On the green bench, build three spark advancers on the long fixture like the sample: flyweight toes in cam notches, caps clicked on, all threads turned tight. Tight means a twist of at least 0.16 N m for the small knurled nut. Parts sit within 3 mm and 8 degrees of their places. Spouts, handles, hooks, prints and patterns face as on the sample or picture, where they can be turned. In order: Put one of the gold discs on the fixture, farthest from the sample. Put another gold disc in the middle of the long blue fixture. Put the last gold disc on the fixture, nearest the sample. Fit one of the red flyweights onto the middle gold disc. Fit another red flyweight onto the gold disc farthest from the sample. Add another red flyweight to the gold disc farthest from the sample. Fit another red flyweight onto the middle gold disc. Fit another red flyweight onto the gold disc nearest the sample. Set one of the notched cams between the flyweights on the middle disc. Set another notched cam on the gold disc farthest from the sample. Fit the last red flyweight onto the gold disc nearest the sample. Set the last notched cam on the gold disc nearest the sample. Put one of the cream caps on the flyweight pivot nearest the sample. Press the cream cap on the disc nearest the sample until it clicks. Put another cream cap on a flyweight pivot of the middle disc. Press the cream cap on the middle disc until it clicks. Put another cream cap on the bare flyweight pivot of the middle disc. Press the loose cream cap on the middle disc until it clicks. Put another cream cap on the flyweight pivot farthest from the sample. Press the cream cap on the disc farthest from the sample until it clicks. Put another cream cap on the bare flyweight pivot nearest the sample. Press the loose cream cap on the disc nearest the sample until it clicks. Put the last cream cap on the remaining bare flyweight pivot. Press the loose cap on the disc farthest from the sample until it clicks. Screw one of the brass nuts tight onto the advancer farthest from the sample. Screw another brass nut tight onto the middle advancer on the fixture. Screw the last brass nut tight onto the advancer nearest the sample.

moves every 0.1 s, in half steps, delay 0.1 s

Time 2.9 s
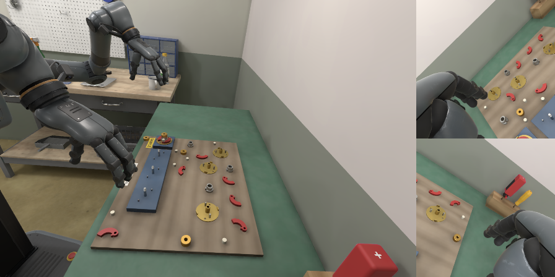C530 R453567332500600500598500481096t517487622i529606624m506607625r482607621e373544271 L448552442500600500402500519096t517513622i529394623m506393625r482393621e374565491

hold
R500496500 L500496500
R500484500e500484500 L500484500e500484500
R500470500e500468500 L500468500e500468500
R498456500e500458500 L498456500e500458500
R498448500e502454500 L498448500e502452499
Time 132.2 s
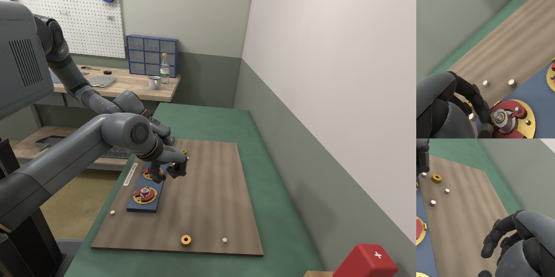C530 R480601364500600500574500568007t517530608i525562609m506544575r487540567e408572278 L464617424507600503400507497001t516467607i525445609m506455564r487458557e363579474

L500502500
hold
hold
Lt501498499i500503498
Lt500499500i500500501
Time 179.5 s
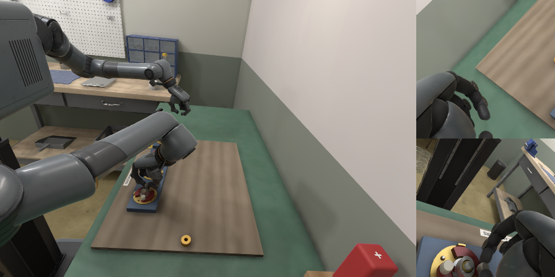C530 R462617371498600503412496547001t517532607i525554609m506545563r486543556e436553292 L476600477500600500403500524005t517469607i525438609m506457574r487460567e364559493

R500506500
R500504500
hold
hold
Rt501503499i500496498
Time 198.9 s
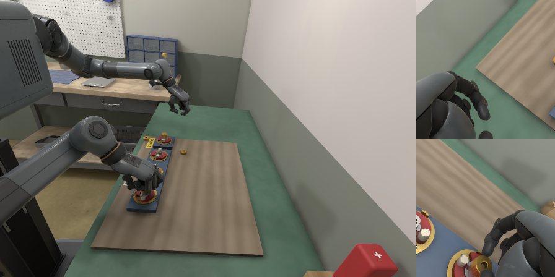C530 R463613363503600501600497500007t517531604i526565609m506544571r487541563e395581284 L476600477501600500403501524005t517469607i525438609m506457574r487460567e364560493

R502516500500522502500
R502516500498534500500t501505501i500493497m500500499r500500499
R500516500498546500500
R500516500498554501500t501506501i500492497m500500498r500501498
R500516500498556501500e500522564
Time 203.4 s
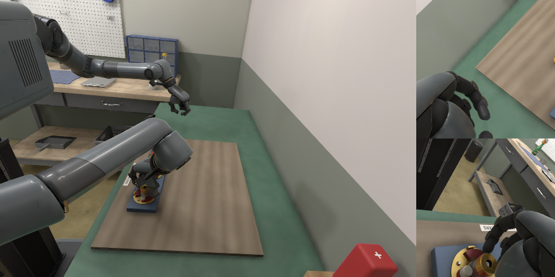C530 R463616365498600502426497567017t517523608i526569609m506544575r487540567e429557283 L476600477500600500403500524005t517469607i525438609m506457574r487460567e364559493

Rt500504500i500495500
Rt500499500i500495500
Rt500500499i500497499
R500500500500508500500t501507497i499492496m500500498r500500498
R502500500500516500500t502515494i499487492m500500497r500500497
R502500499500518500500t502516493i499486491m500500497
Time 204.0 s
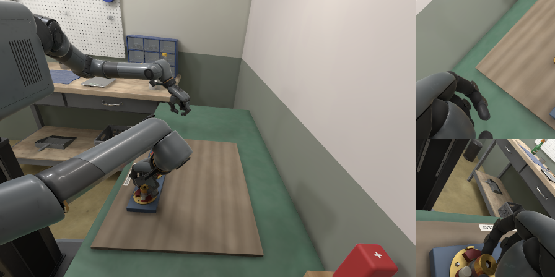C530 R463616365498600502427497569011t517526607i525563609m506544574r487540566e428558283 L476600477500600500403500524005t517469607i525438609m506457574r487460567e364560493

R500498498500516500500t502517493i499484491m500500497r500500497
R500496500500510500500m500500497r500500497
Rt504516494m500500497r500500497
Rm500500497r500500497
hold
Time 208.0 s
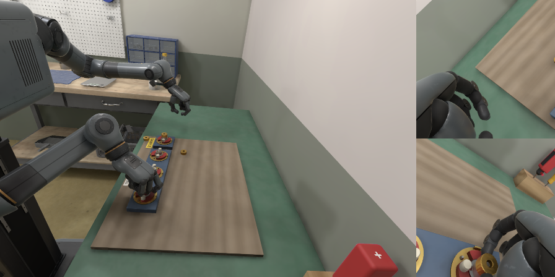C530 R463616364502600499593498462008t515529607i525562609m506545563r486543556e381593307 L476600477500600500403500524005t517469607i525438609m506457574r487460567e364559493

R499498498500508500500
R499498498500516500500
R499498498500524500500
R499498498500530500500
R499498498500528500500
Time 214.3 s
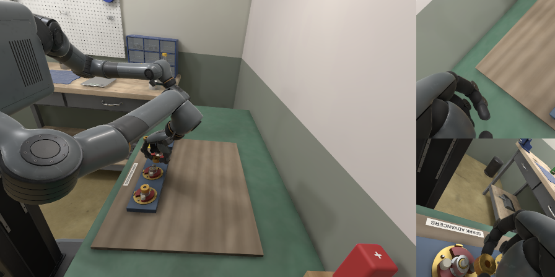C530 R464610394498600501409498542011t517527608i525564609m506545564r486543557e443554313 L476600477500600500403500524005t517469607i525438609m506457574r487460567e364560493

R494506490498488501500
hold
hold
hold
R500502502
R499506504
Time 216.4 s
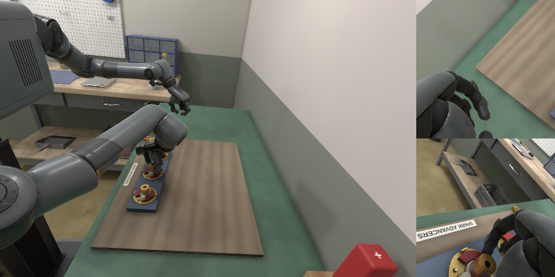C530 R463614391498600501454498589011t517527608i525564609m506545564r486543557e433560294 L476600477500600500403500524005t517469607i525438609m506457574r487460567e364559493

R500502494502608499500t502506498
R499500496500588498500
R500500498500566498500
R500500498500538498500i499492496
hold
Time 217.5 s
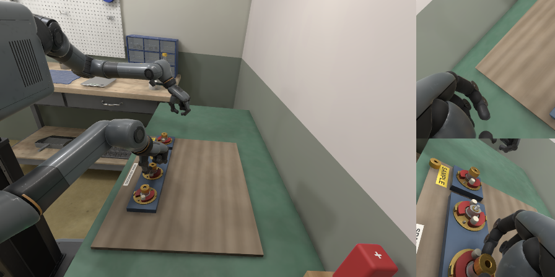C530 R463614390501600503545497589011t517527608i526564609m506545564r486543557e415573286 L476600477500600500403500524005t517469607i525438609m506457574r487460567e364560493

R500490502t500497500i500502500
R498492508498500501500t500496500i500503500
R494496515495498503500t500498500i500503500m500500501r500500501
R488500522496484501500m500499505r500499505
R483502527498470500500t500501500m500500506r500498506
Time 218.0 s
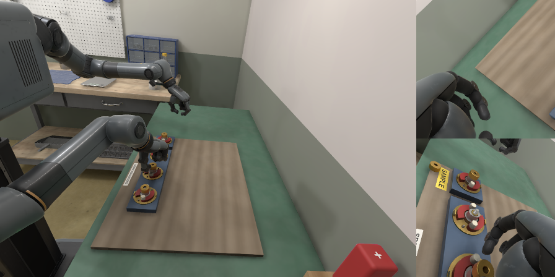C530 R463613392500600501545499589018t517522608i526568609m506545564r486543557e417573288 L476600477500600500403500524005t517469607i525438609m506457574r487460567e364560493

R485502535500464500500t502503499m500499505
R496504540502462500500m500499503
R514502534500462500500t500504498r500500501 L502504507
R524502520500462500500t498504498m500500501
R527504499502462500500 L502500499
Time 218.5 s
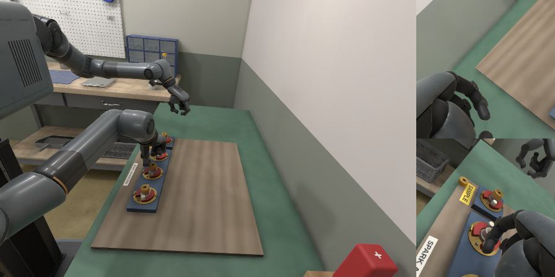C530 R460612400500600500515500599017t520522608i526569609m506543571r487541563e426568293 L476600477501600500403501524005t517469607i525438609m506457574r487460567e364560493

R525504482501462502500
R516504471500464502500t498500501
R502504468500464500500t498498501 L500500498
R486504466502462500500t499495502
R473504466501462502500t500494503
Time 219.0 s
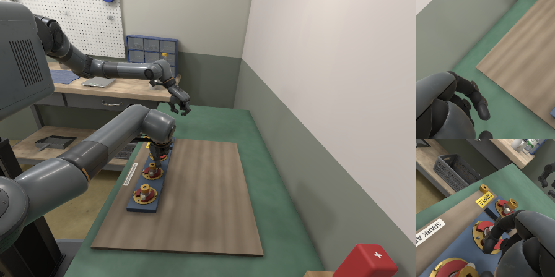C530 R465613396500600500480500598011t516529605i526569609m506544571r487541563e433561294 L476600477500600500403500524005t517469607i525438609m506457574r487460567e364560493

R463504476500462502500t502493504
R459506490500464500500t502494504
R463508507500462502500t503495503
R470508519500462502500t504496502
R483508525500462502500
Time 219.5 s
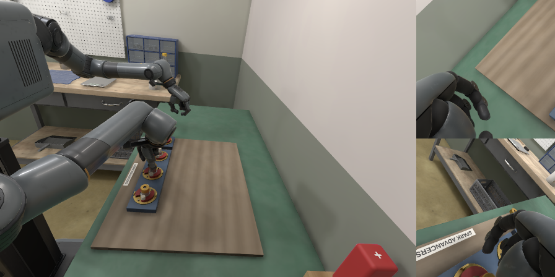C530 R457612393500600500447500585018t515522608i526569609m506544571r487541563e434558294 L476600476500600500403500524005t517469607i525438609m506457574r487460567e364560493

R496510526500464502500
R512510519500464502500t500500501
R525510508501462502500t498501502
R529508493501462502500t497500502
R526508480500462500500t496498502
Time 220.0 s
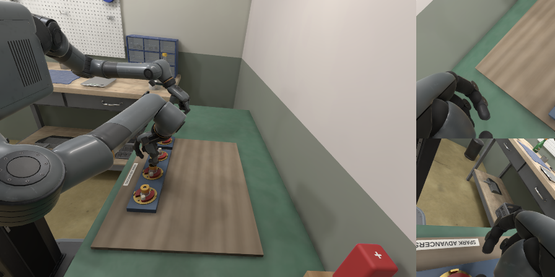C530 R457612398500600500421500562016t521524607i526569609m506544571r487541563e440556307 L476600477501600500403501524005t517469607i525438609m506457574r487460567e364560493

R518510468500464500500t496496502
R510510461501466502500t497494502
R505508472500478502500
Rt500492503
L502500500
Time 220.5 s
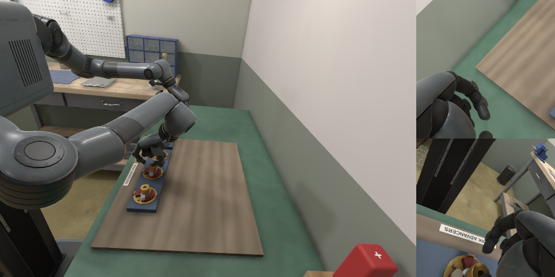C530 R460612392500600500406500535013t515526607i526569609m506544571r487541563e442553310 L476600477501600500403501524005t517469607i525438609m506457574r487460567e364560493

Rt501492503
R500508492500498502500
R492508482500486500500t502493503
R482510473500474500500t502494502
R473510477500470502500
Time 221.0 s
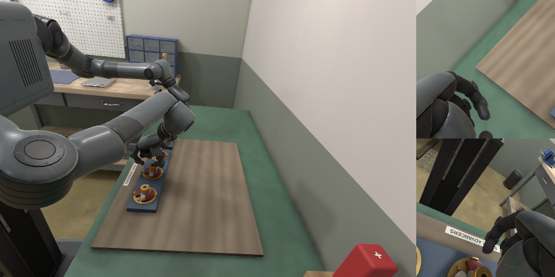C530 R459612390501600500404501528018t515522608i526569609m506544571r487541563e443553310 L476600477500600500403500524005t517469607i525438609m506457574r487460567e364560493

R468510486500470502500t504497501
R471510501500468502500t504500500
R476508513499468504500t503501499
R491508520499470504500t501502500
R504508524500468502500
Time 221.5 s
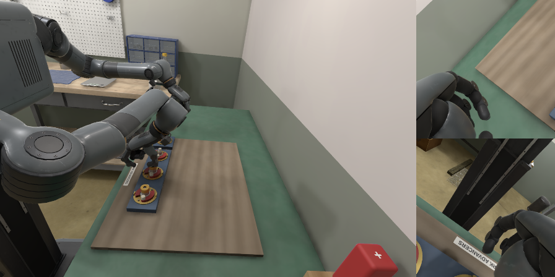C530 R453612390500600500400500499020t520520607i526569609m506544571r487541563e443553313 L476600476500600500403500524005t517469607i525438609m506457574r487460567e364560493

R518506519501468502500t498500501
R527506509501468502500t497499501e513472547
R530508495500468500500t497498501e516460533
R533508485500470500500t497497501e515462524
R528508488499482504500e509474523
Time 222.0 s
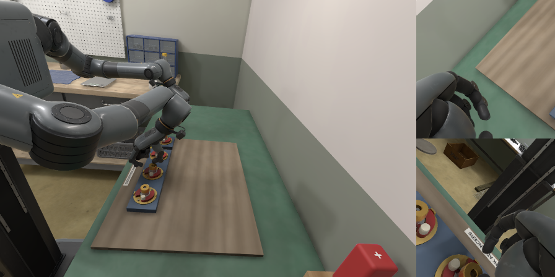C530 R458613392500600500405500469015t518525605i526569609m506544571r487541563e446547324 L476600477501600500403501524005t517469607i525438609m506457574r487460567e364559493

R521510497497494505500t499495502e502486525
R515514500t500494502e499496518
R509518498500500502500
Rt500492503
Rt500491503
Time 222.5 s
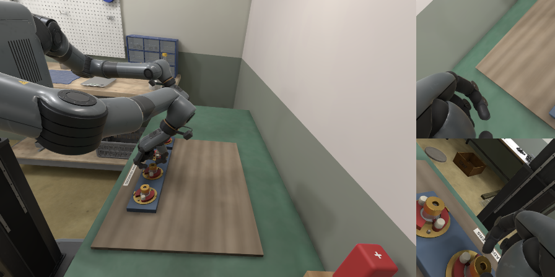C530 R461613391498600499407498464013t517527604i526569609m506544571r487541563e448543329 L475600477501600500403501524005t517469607i525438609m506457574r487460567e364560493

Rt500490503
hold
Rt501492503i500497499m500500504r500499504
R504518499t501497503i500494499
R504518499499500504500t501498503
Ri499495500
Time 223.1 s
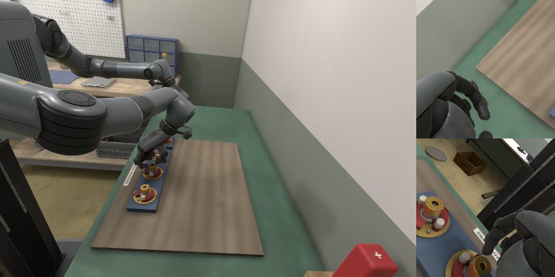C530 R461614391498600499407498464011t517527604i526565609m506544575r487540567e448543329 L475600477501600500403501524005t517469607i525438609m506457574r487460567e364560493

Rt500499504i500498500
Rt500499505i500501500
R501514496501504502500t500500505i500501500
R503516497501522502500t500501504
R501516496500548502500t500501504
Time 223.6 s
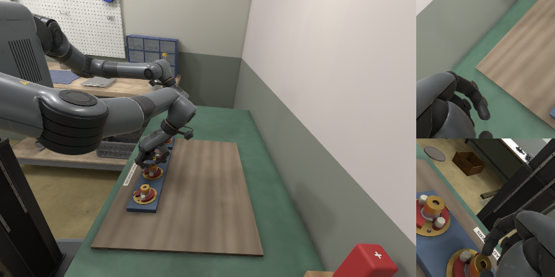C530 R462613392498600499406498467008t517530604i526565609m506544575r487540567e448543329 L476600477501600500403501524005t517469607i525438609m506457574r487460567e364560493

R501516494500576502500t500501504
R501518494500598502500e492520416
R501518494501608502500e486520400
R500518494501608502500e477522395
R498518493501608502500e467520393
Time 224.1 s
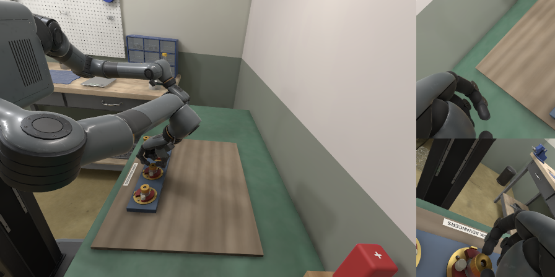C530 R463613392499600501411499545007t517531604i526566609m506544575r487540567e446546312 L476600477500600500403501524005t517469607i525438609m506457574r487460567e364559493

R498518493501608502500t500499504e462514398
R498518493501604502500t501499503i500495498m500500499r500500499e461510410
R497520495501596502500m500500498r500501498
R497518497502582500500m500500497
R495518497502566500500r500500498
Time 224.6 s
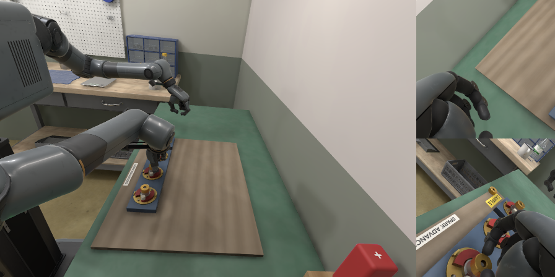C530 R464614390500600501485499599008t517531604i526566609m506544574r487540566e437547287 L476600476501600500403501524005t517469607i525438609m506457574r487460567e364560493

R494518499503542503500
hold
R496518501500504500500
hold
hold
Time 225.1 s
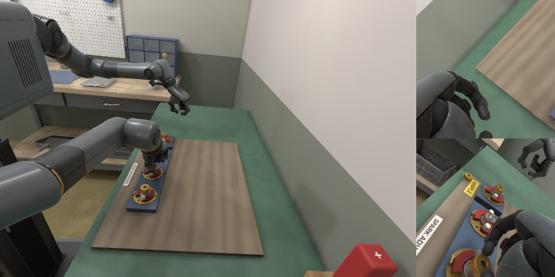C530 R464613390501600502510498599008t517530604i526565609m506544572r487540564e433551282 L476600476501600500403501524005t517469607i525438609m506457574r487460567e364560493

hold
Re506488501
Re520462503
Re528448505
Re527450509
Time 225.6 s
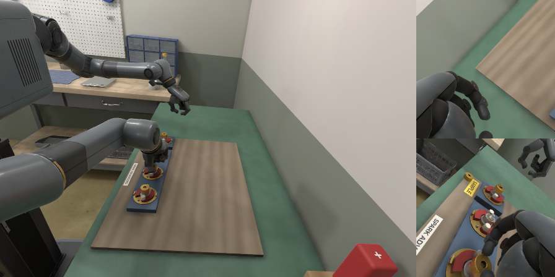C530 R464613390501600502510498599008t517530604i526565609m506544572r487540564e435546283 L476600476501600500403501524005t517469607i525438609m506457574r487460567e364559493

Re526448513
R495516503e525448517
Re520456517
R496518501500510502500e505492505
R495518503500524500500e486538490
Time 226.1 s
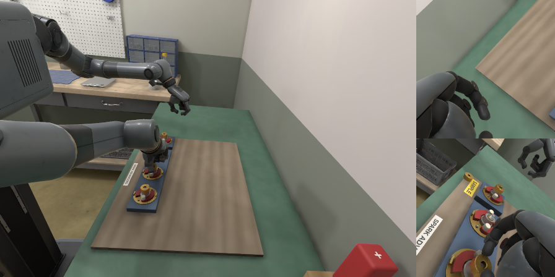C530 R464613390501600502511498599008t517530604i526565609m506544572r487540564e442530286 L476600476500600500403500524005t517469607i525438609m506457574r487460567e364560493

R496518501500540500500
R496518501501552502500
R496518501502560500500t501502502m500500499r500501499
R496518501500562500500
R498518501500562500500
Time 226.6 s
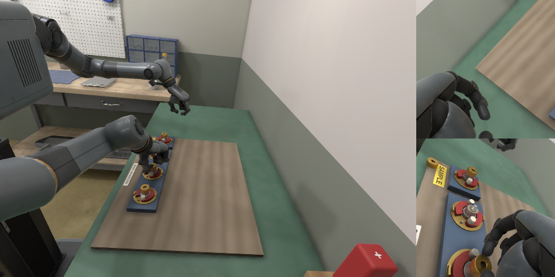C530 R463613390502600502552498585008t517530604i526565609m506544571r487541564e435544282 L476600476501600500403501524005t517469607i525438609m506457574r487460567e364559493

R498518501502562500500
R498518501502562500500e477560525
R498518501500560500500
R500518502498560500500
R500516502498562501500
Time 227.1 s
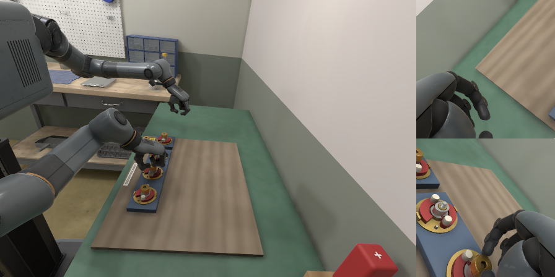C530 R463613389502600502590497544007t516530604i526565609m506544571r487541563e429560286 L476600476501600500403501524005t517469607i525438609m506457574r487460567e364560493

R500516502500562502500i500495498m500500499r500500499e486546554
R500518502500562500500e488540557
R500518502498562500500t502503502m500500499
R500516502498562501500
R501516502498560501500t502504501i500493497m500500499r500500499
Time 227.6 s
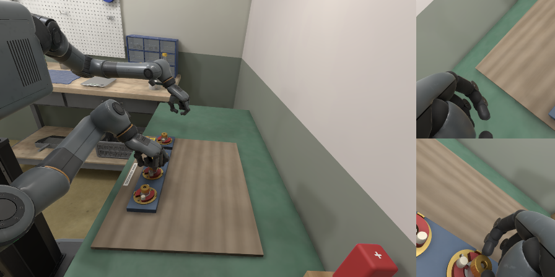C530 R462613389503600501599498488007t516530604i526565609m506544570r487541562e425572300 L475600476501600500403501524005t517469607i525438609m506457574r487460567e364559493

R501518502498560500500
R501516502498550500500t502506501i499492497m500500499r500500499e491514551
R501516502498534501500e515492531
R502516507500524502500t502507500i499491496m500500499r500500499e548460514
R502516507500522502500e593408509
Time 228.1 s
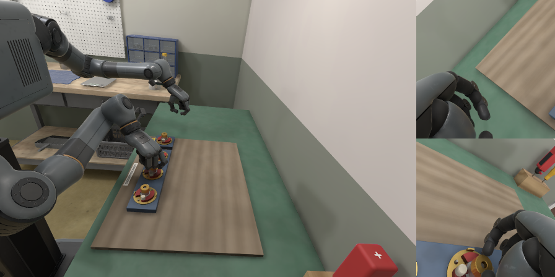C530 R462613390502600499585498447007t515531604i526565609m506544569r487541561e424577314 L475600477501600500403501524005t517469607i525438609m506457574r487460567e364559493

R504516501498522501500t503508500i499489495m500500498e583408515
R504516501498526501500e546440522
R504514501500530502500t504508500i499489495r500501499e532454527
R504514501500524502500t504509499i499488494r500501498e523464522
Re511484515
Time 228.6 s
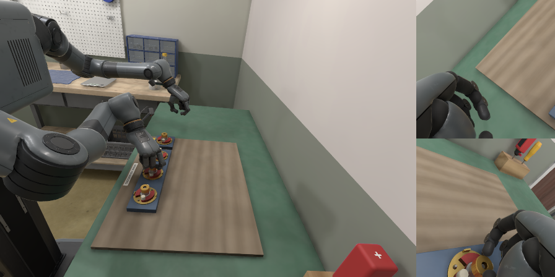C530 R462613390503600499570497429006t514532604i526564609m506544567r487542560e441558318 L475600477501600500403501524005t517469607i525438609m506457574r487460567e364559493

Rt505510498i499487493m500501499
hold
Rt504510499i499486493m500501498r500500499
R502510500t504508499i499488494m500500499r500500499
R500504500t503501502i499495497m500499504r500499503e504494501
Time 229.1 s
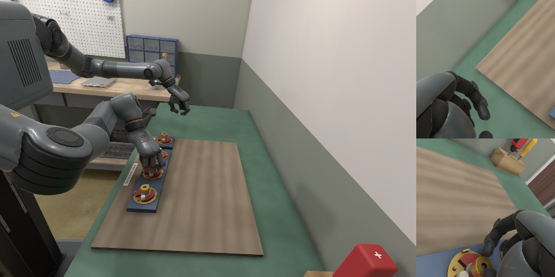C530 R462613389502600499568498427002t515535603i525563609m506545565r487542558e442555319 L475600477501600500403501524005t517469607i525438609m506457574r487460567e364560493

R498502501500500500500t502490504i501504500m500498508r500499505e503492503
R497500503t501487505i500507501m500499508r500499506
R497506503500486500500t502486505i501508502m500500505r500499506
R498516501498464501500t500488504i500504501
R500520500497438503500t500489503
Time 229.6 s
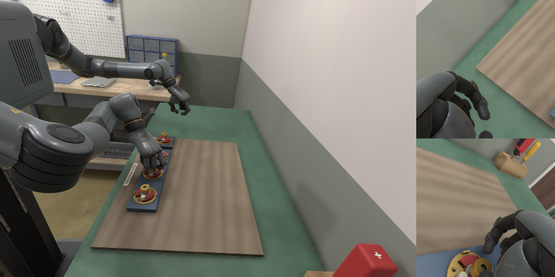C530 R462613389503600499573497432010t518529605i526568609m506543574r487540566e443553318 L476600477500600500403501524005t517469607i525438609m506457574r487460567e364559493

R500518498497410503500t499489504e521442441
R499518498500392502500t499488505e519428426
R499516498500386502500t498489506e510426420
R497518495498386501500t498489506e499434423
R495518495500388500500e491438430
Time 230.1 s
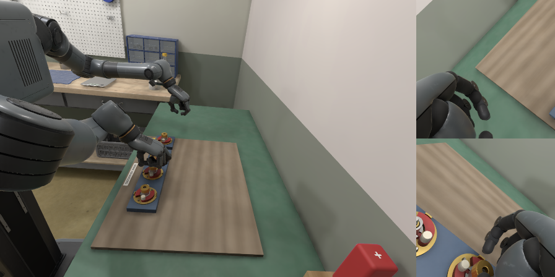C530 R464613390502600500599498516014t519525605i526569609m506543574r487540567e447537303 L476600477500600500403501524005t517469607i525438609m506457574r487460567e364559493

R495520495500388502500t497489505e489440444
R497520495500386502500e495438470
R498520493500388500500t497488505e506434501
R500520494500388500500t497488505
R501522494500388502500t497488505
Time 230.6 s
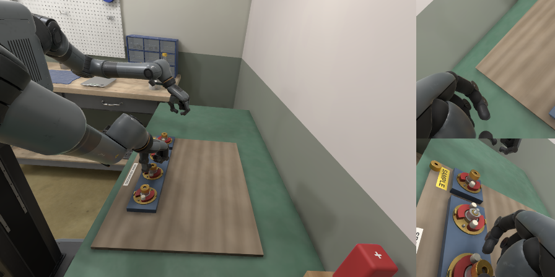C530 R463613391501600502535498594015t518525606i526569609m506543574r487540567e447516294 L475600477501600500403501524005t517469607i525438609m506457574r487460567e364559493

R501522496501386502500
R503522495501400502500t498490504
R504522493500422502500t497491503
R504522493500452500500
R500510498503478503500t500501500
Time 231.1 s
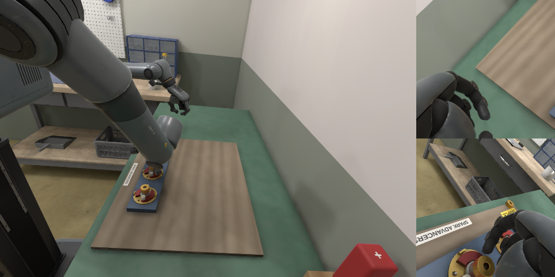C530 R463615391499600501450499587023t516517609i526569609m506543574r487540567e451503316 L476600477501600500403501524005t517469607i525438609m506457574r487460567e364559493

R499498498t502507499
Rt502508499
Rt501505499
hold
R502502500
